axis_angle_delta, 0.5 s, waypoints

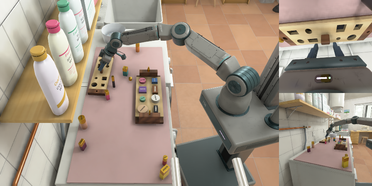R 662 -501 85, 47 -16 -87, 32 95 -1, 51. Base. Camera 692 601 1038, -16 -65 -75, -97 25 -1

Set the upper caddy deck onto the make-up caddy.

position: 0.0 0.1 -2.5
